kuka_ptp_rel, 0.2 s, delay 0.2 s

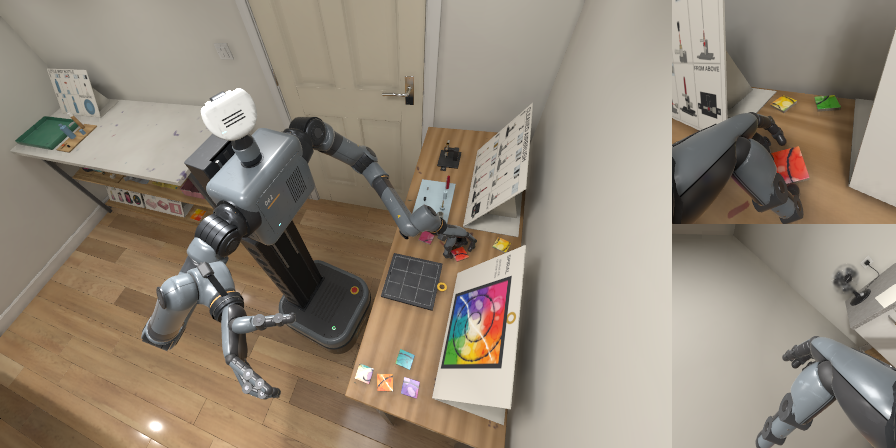R joints -15 63 62 137 -132 70 -54, 461 -399 564, 96 28 -3, 28 -96 -7, 96, tips 17 -13 122, 29 106 123, 6 107 125, -18 107 121. L joints 17 35 -39 92 0 -65 111, 625 229 6, 31 -31 -90, -59 -81 7, 37, tips 17 -10 114, 27 -82 115, 6 -44 75, -13 -40 67. Torso joints 731. Base. Camera 709 -417 1120, -42 42 -81, 85 49 -19

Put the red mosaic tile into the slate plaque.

L: PTP_REL {A1 -0.01, A2 -0.04, A3 -0.02, A4 -0.09, A5 -0.05, A6 0.07, A7 0.02}
L: GRIP(28.4)
L: SET_thumb({thumb_x 0.1, thumb_y -2.5, thumb_z -0.3})
L: SET_index({index_x -0.1, index_y 1.9, index_z -0.6})
